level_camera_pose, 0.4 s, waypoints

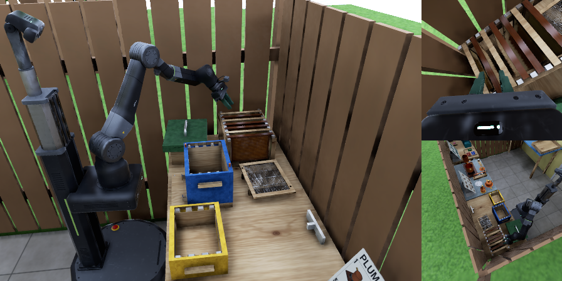R 87 700 1526, 58 81 -1, -30 21 -93, 32. Base. Camera 948, -1 52 85, 100 3 0
R522675631558581499470521407032 B500500500

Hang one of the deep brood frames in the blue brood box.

R528680635560580505505503400032
